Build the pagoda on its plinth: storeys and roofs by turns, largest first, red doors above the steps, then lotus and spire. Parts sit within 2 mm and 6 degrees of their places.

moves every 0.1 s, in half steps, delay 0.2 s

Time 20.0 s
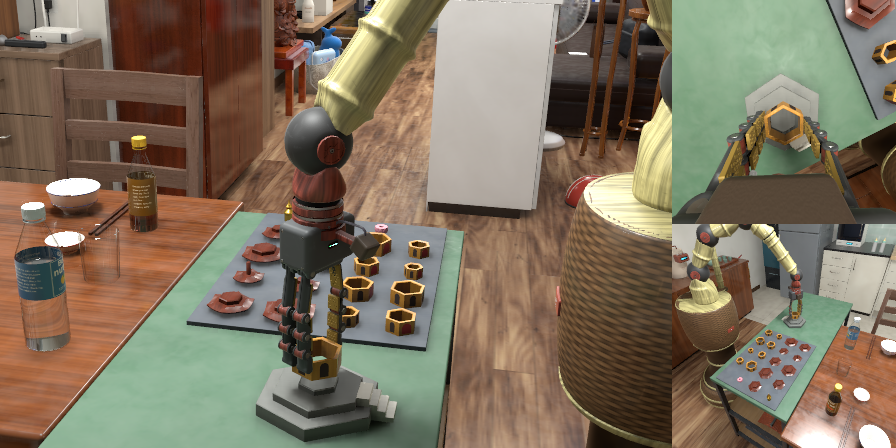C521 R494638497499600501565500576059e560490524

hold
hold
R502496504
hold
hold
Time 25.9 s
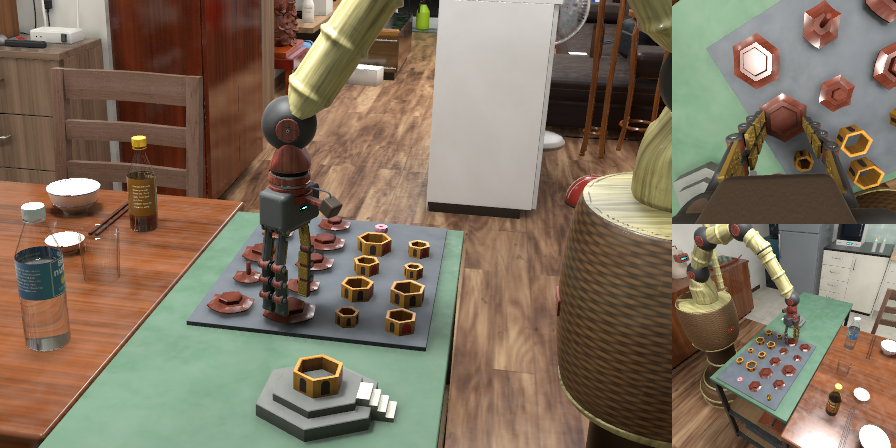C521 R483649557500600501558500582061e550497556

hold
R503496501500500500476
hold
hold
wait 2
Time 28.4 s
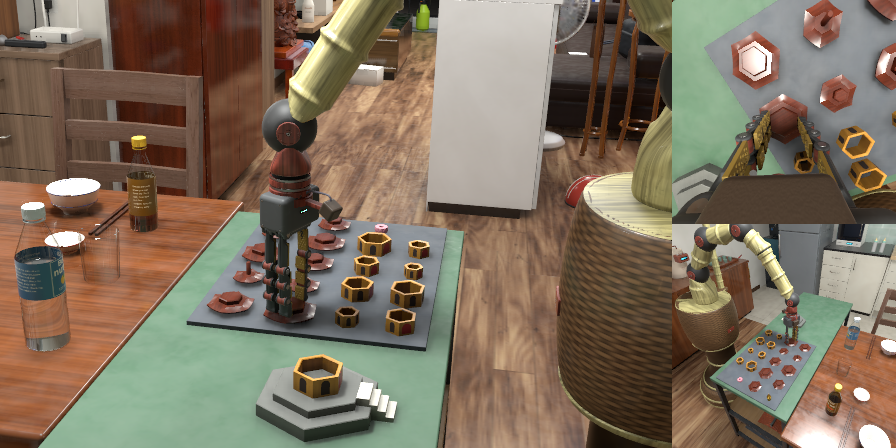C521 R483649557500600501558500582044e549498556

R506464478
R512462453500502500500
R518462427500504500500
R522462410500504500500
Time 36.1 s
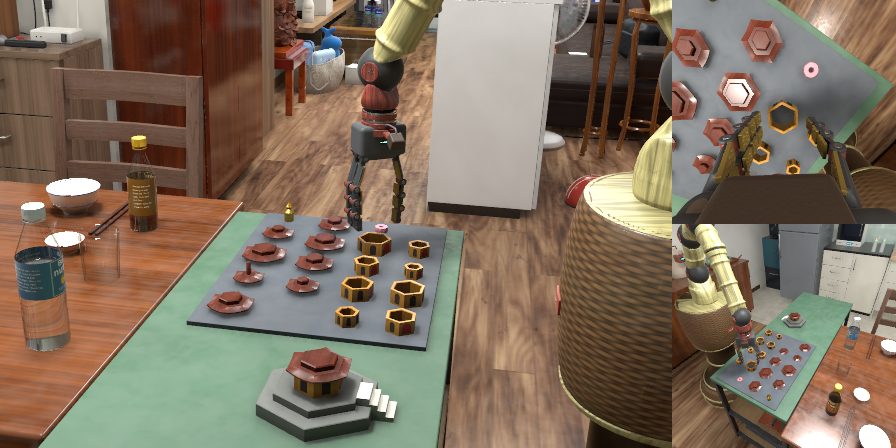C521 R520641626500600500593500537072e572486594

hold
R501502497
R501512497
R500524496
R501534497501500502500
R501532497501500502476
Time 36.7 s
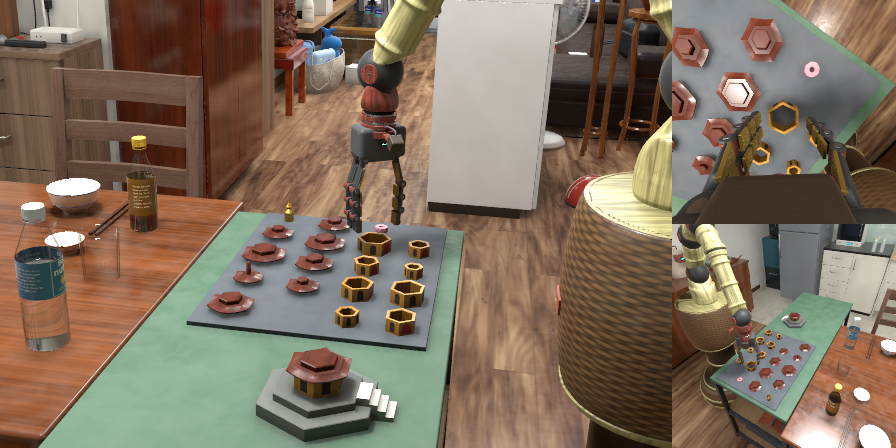C521 R520642626500600500593500537072e572487595

R504524498
R502512499
hold
R501496497
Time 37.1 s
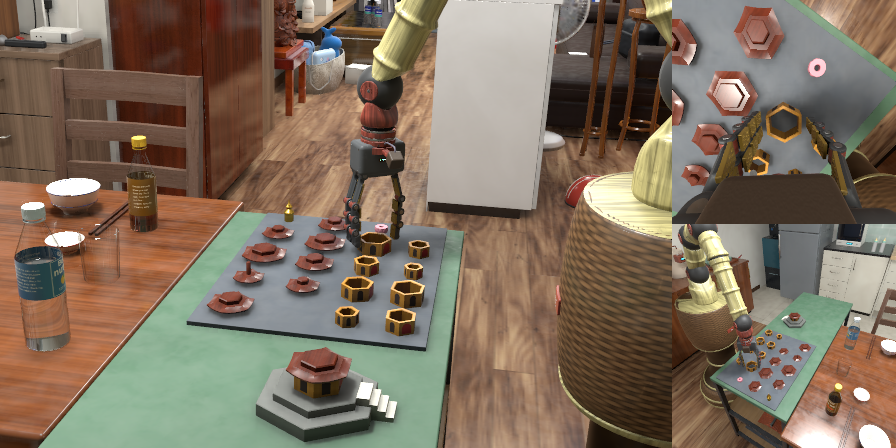C521 R520650626500600500593500537072e569492597

hold
hold
hold
hold
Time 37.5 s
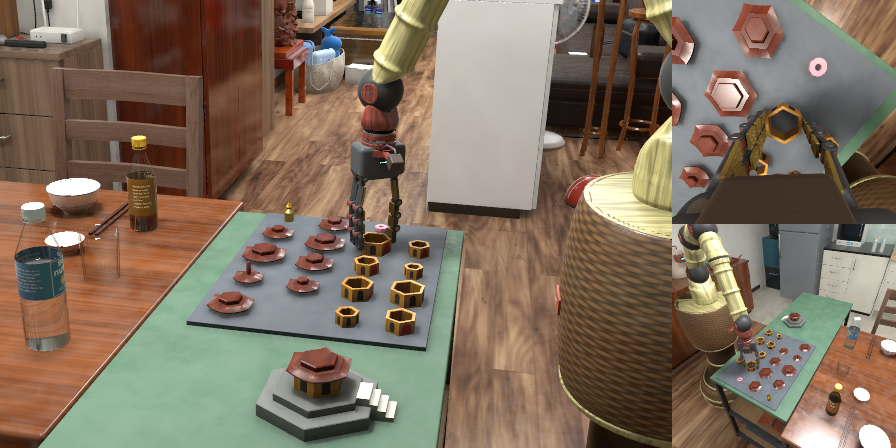C521 R520650626499600500593500537056e568492597

R502484499501500502492
R501470497
R499456487
R497452469
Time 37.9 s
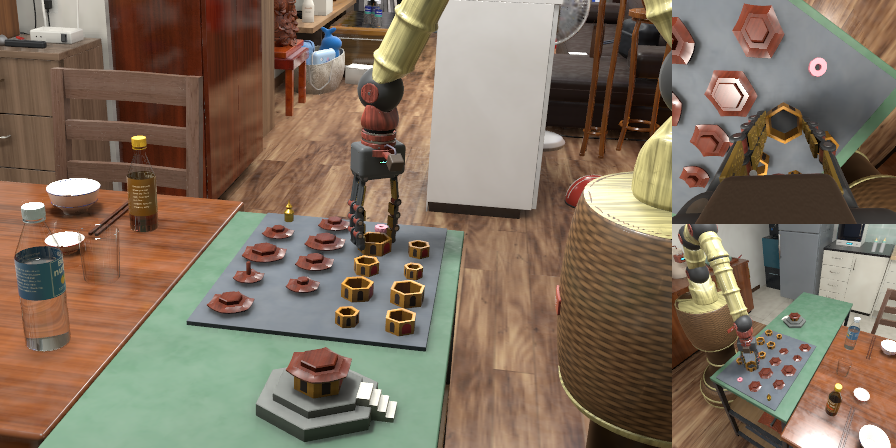C521 R520649626499600500593501537055e569491596

R491452439501498497500
R486458412499494498500
R481468397500490500500
R482476392498488501500
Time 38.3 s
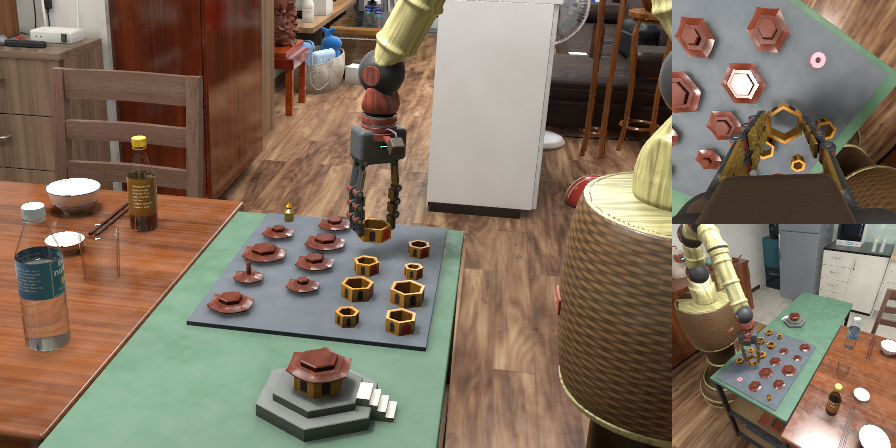C521 R518640619499600501593501538055e572485590

R483480390497488499500
R481482391497486499500
R482484392498486501500
R482486392498486501500
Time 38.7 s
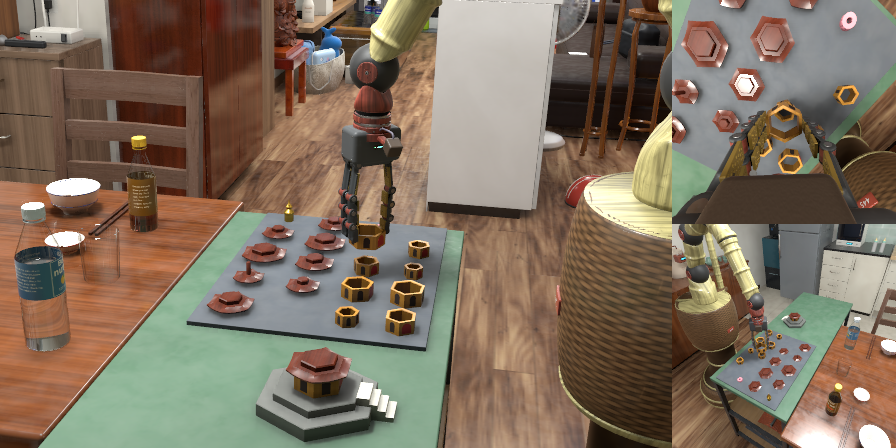C521 R514635597499600501589500545055e572480577

R482488392497488499500
R481488391497488499500
R481488391498486501500
R482488392498486501500
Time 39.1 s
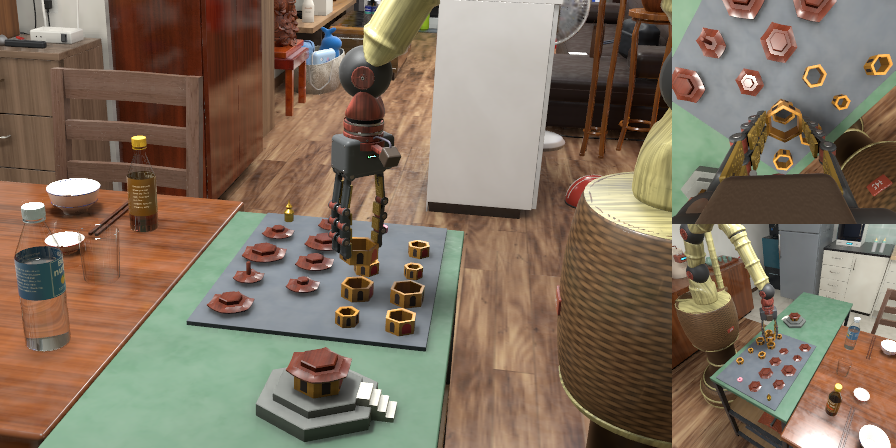C521 R510633577499600502585500553055e571478564

R482486392496486502500
R480486393496486500500
R480486393497488499500
R480488393497488499500
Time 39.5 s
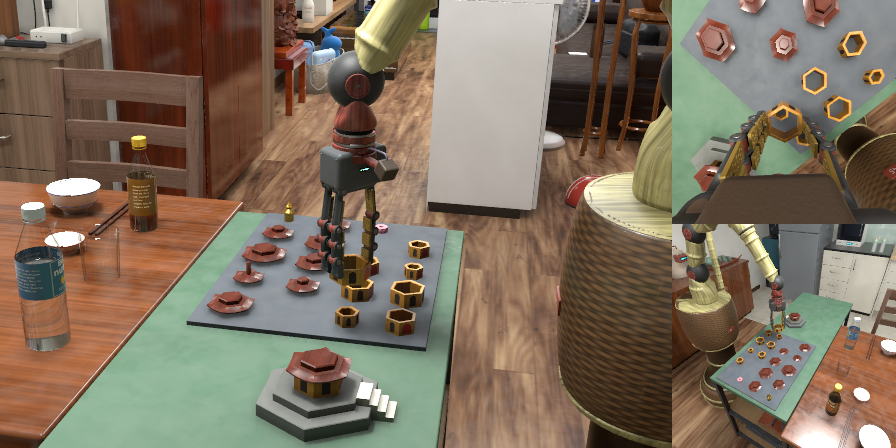C521 R506630550499600502579500562055e571478553

R479488391498486501500
R482490392498486501500
R480490393498488501500
R480492395496488502500
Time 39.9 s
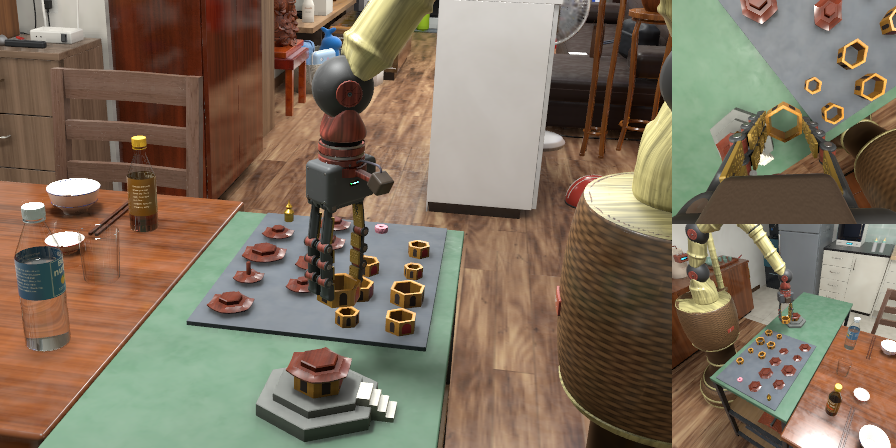C521 R501628527499600501572499569055e569479541

R481498401496490502500
R485504415
R490510441
R495512467
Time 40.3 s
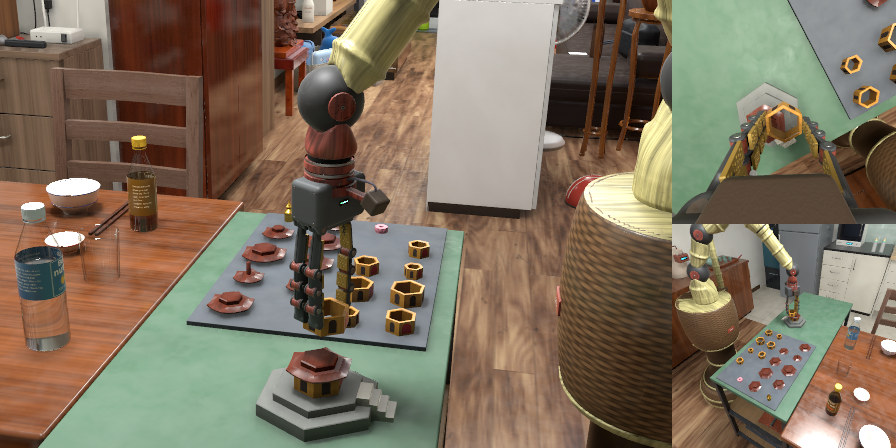C521 R497627504499600501566500575055e567483530

R500508489
hold
Re484504494
hold
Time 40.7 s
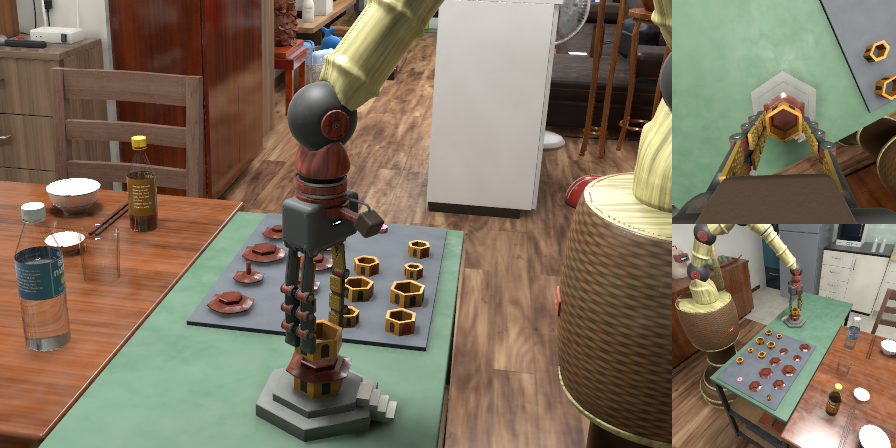C521 R495630495499600500566500575055e565486525

hold
R503506501500498500500
R504514500
R504514500
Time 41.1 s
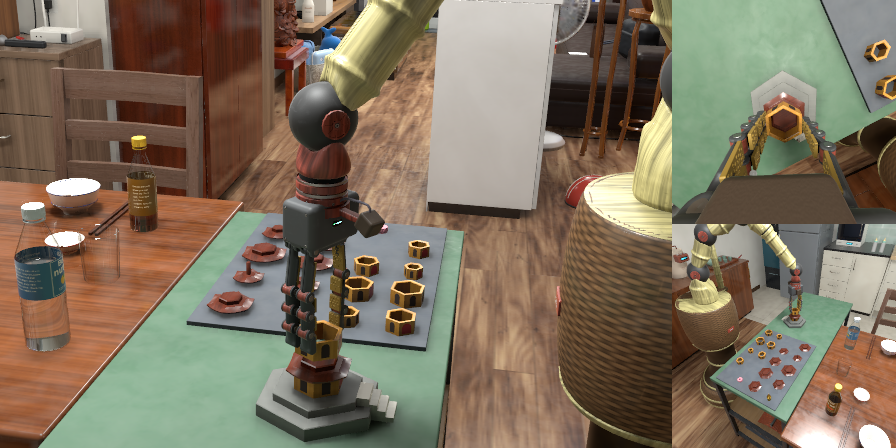C521 R495630495499600500566501575055e564486525

R503510501
R501506502
R501506502
R500506500
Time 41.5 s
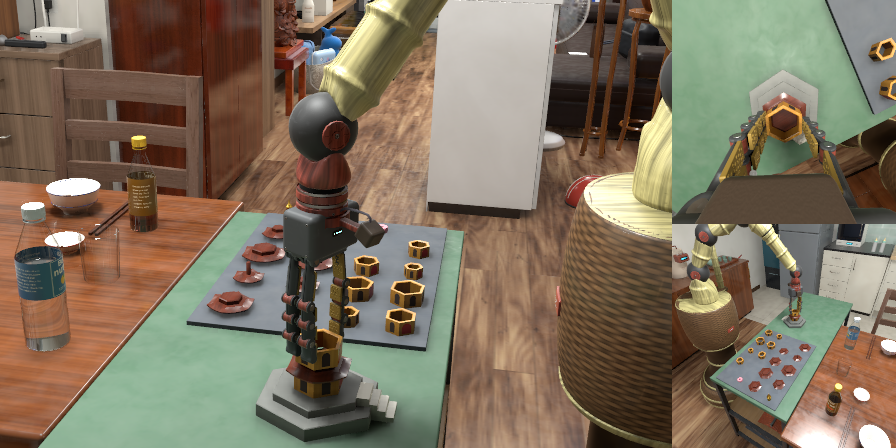C521 R495633495499600500565501576055e563488525

R503504501500500500510
hold
hold
hold
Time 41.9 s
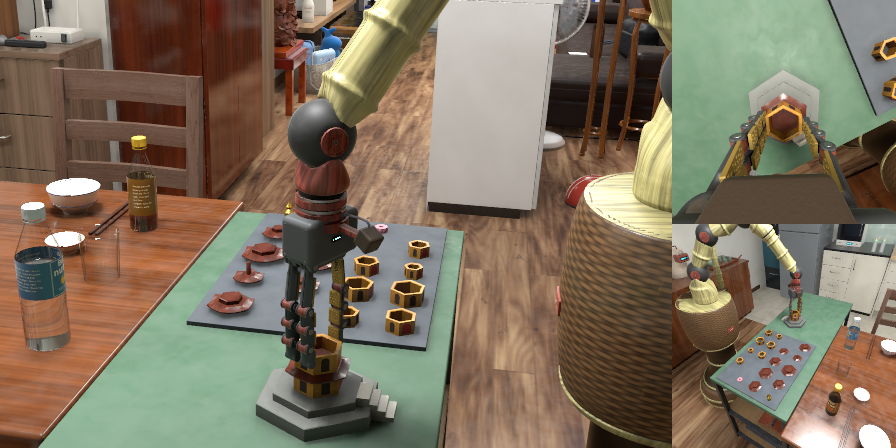C521 R495635495499600500565501576055e562489524

hold
hold
hold
hold
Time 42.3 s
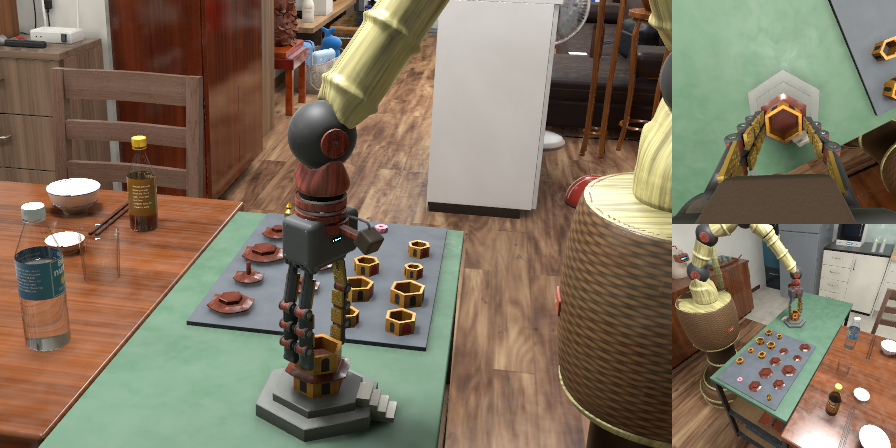C521 R495635495499600500565500576065e562489524

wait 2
R502496504
hold
R503496503
hold
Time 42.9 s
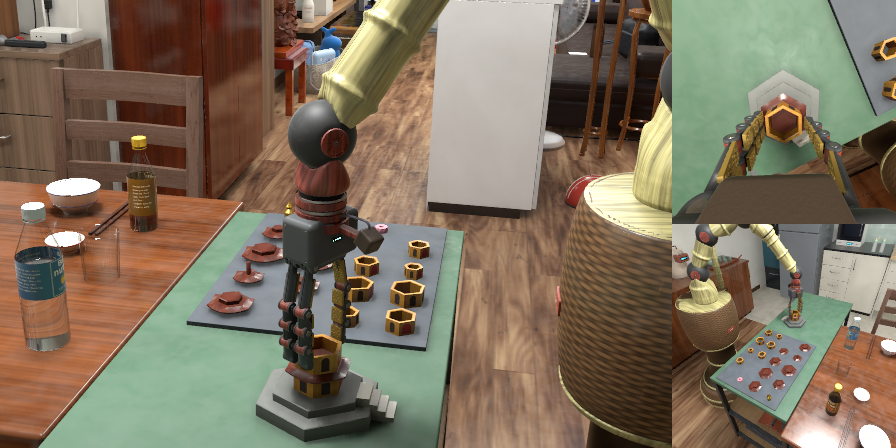C521 R495635496499600500565500576065e562489524

hold
R503484501
R502472506
R497468523
R492474547499500498492
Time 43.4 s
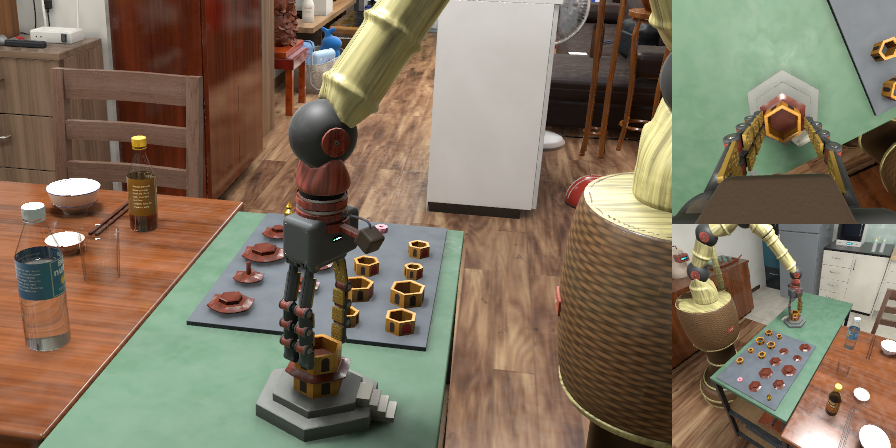C521 R495635496499600500565500576065e562488524

R484480574
R481488596
R479494607500498500500
R480498609
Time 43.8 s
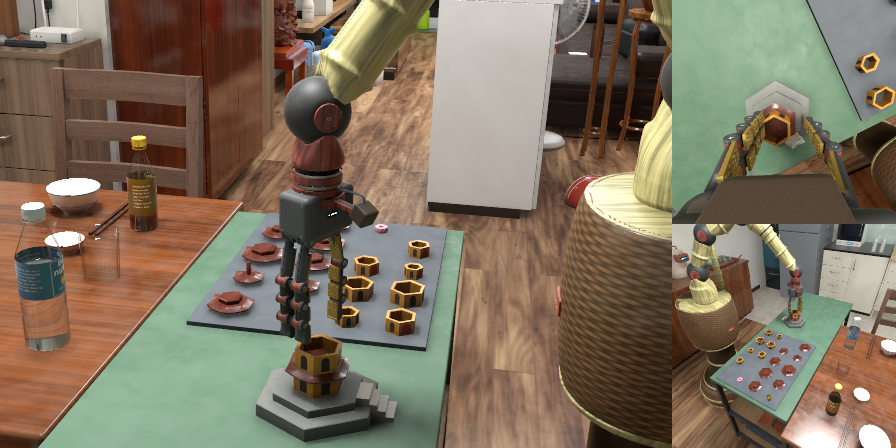C521 R493629504500600500565500576065e563485530

R479500607
R477502608
R478504610501498502500
R478504610
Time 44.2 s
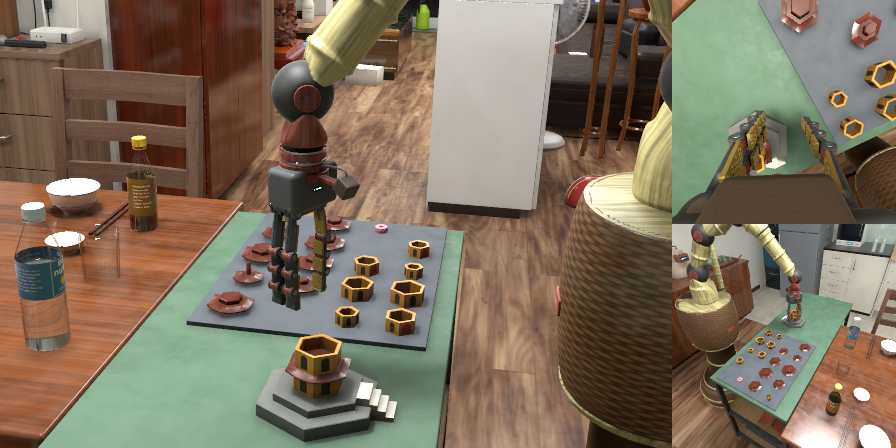C521 R488630527500600499565501576057e561485542

R478504610503498501500
R477504608
R477504608502498499500
R478504610
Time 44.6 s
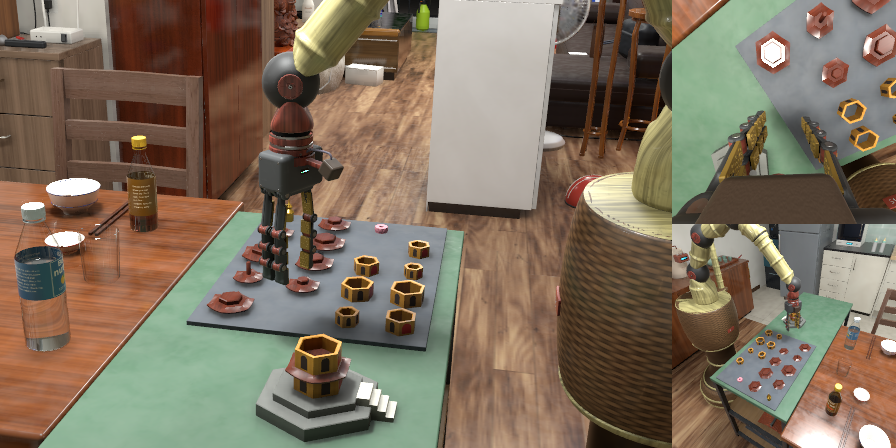C521 R483631551500600499564501577057e557487554

R478504610
R478504610501498502500
R480504609
R480506609503498501500
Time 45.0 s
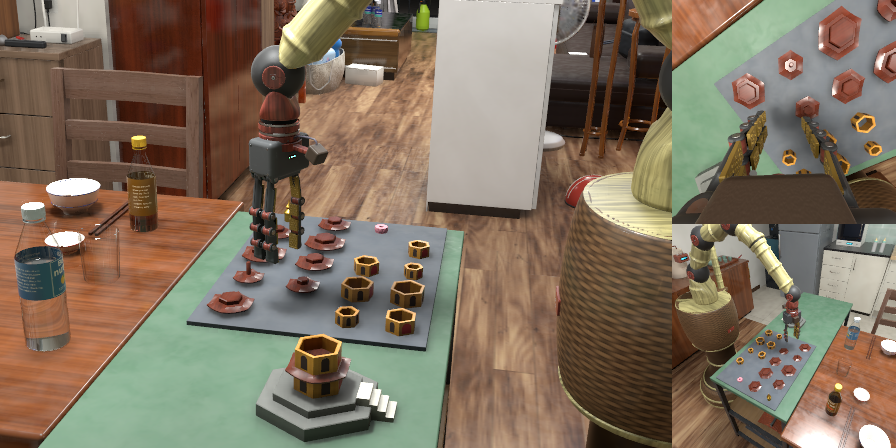C521 R478633574500600499563500578057e554491566

R477508608
R476512606
R480516598
R485518585501498502500
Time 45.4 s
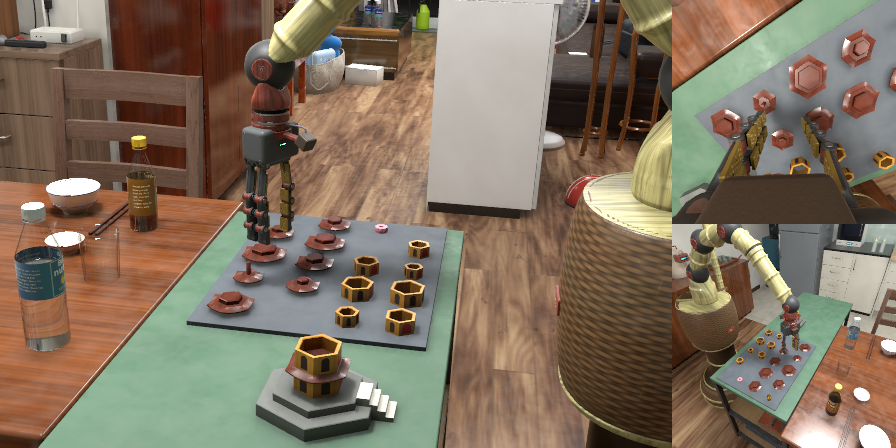C521 R472635597500600500562500579057e551497578

R490518557
R496516530
R500508509
hold
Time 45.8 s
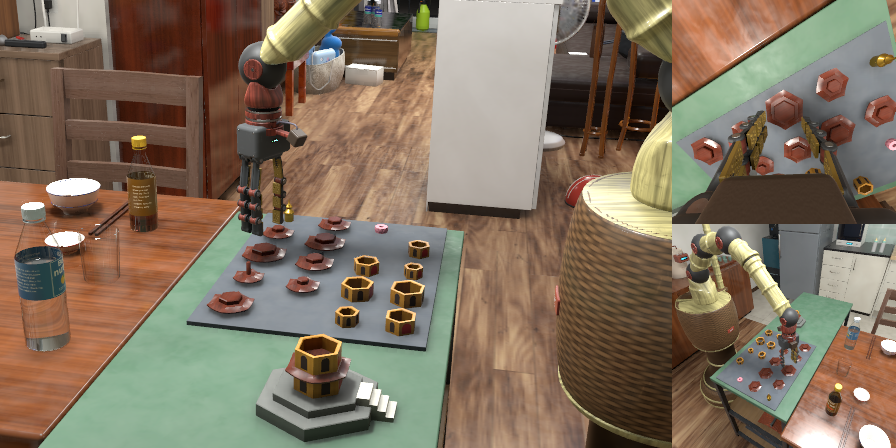C521 R468639615500600499561501579057e548505587

hold
hold
hold
hold
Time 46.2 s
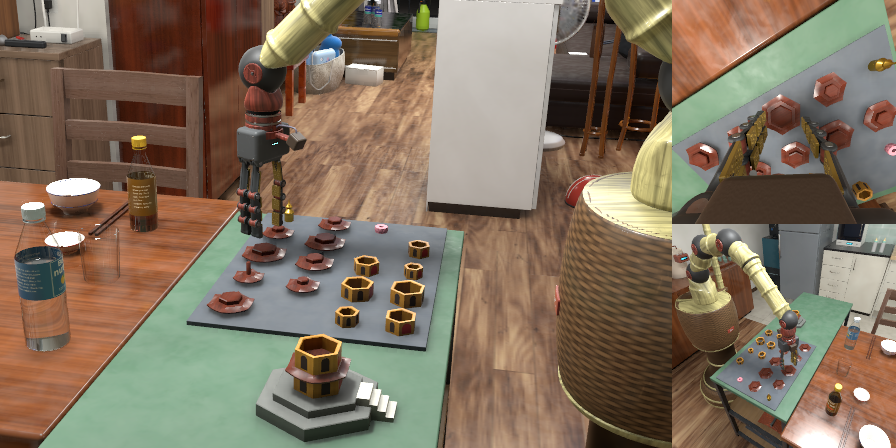C521 R468640616500600500561500579057e547506588

hold
hold
hold
R501496497
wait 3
R502508495
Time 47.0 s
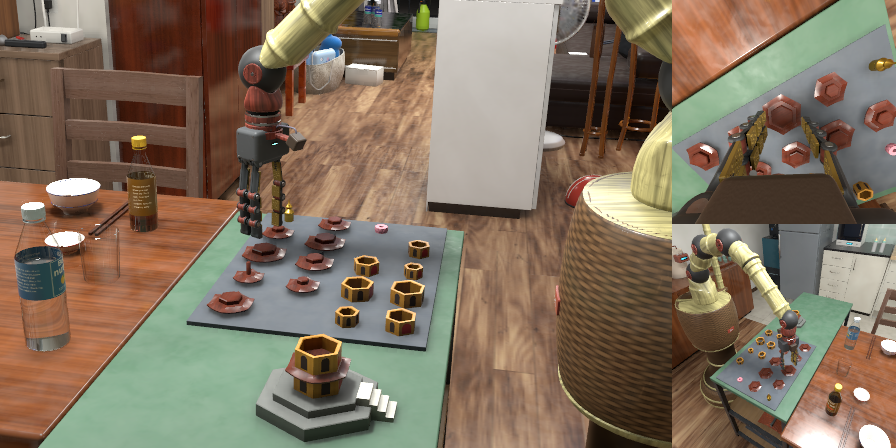C521 R468640616500600500561500579057e547506588

R501518493
R501530493
R501534497
R504530498503500501500
R502518499
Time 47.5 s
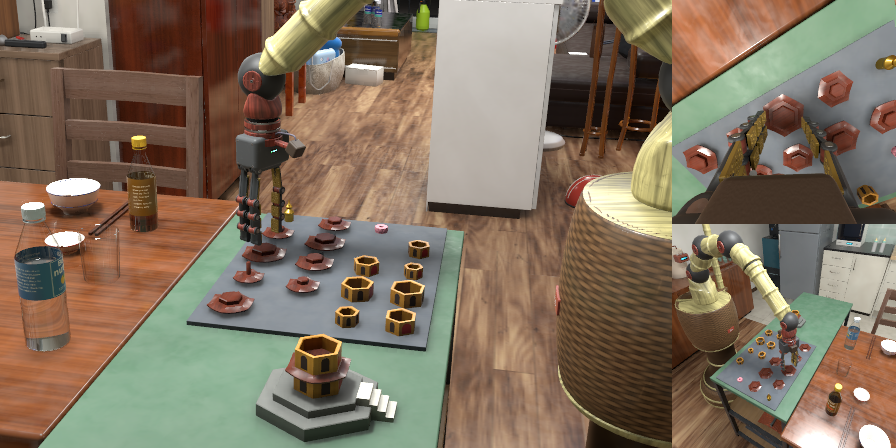C521 R468644615500600500561500579057e546508588

R502506499
hold
hold
R502496499498500501476
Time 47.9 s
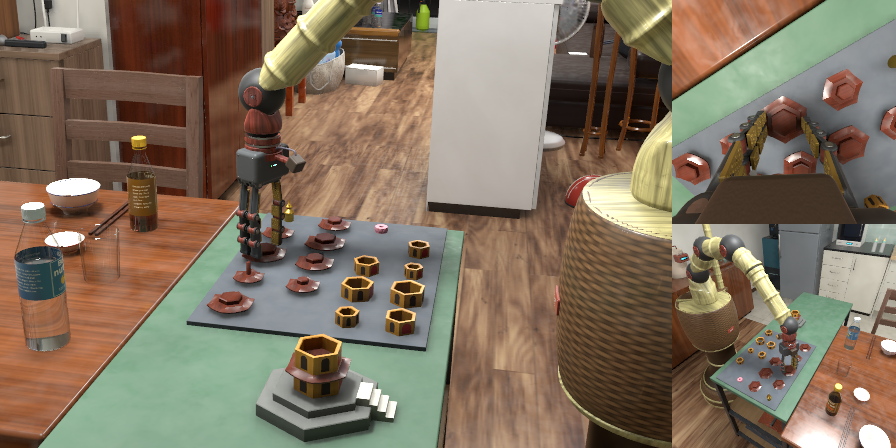C521 R468650615499600501561499579057e544511588

hold
hold
hold
hold
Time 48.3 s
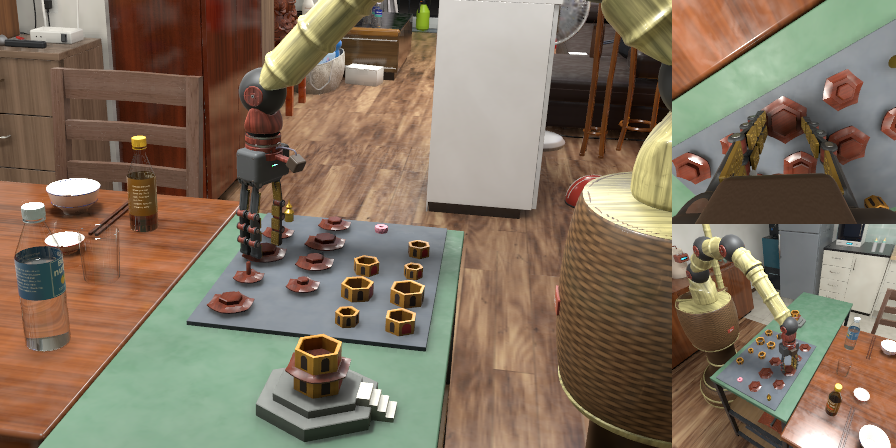C521 R468650615499600500561500579057e544511588

hold
hold
hold
R503496501500500500492
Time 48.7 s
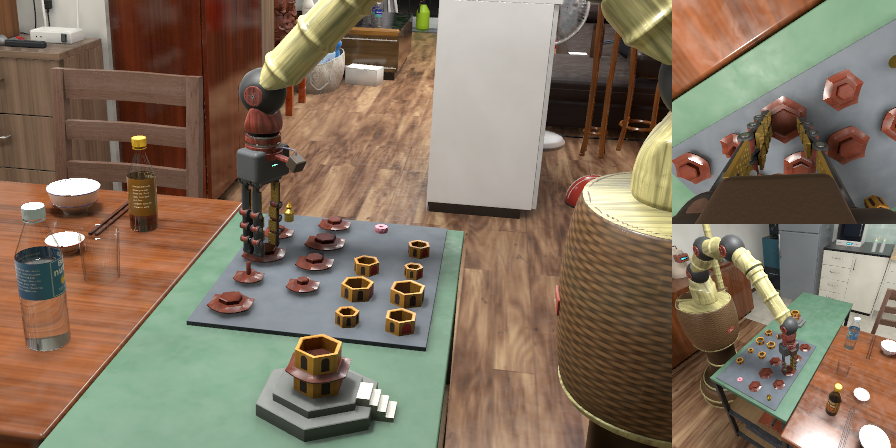C521 R468650615499600500561500579041e544511588

hold
hold
hold
hold
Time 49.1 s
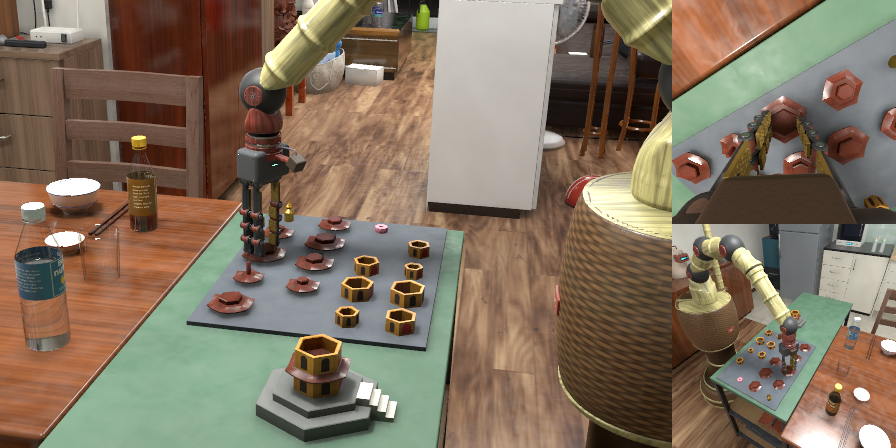C521 R468650615499600500561500579040e544511588

hold
R502486499
R503474497
R504462485
R510456467
R516452441
R520454420
